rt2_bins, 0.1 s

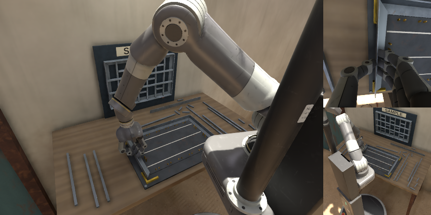R 356 406 54, 5 -11 -99, 30 -95 12, 0, tips 0 -12 175, 30 8 178, 0 8 178, -30 9 177. Base. Camera -252 412 680, 83 -18 -53, -20 -98 3

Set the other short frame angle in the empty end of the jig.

0 129 128 125 128 128 128 255 128 128 128 128 128 128 128 128 128 128 128 128 128 128 128
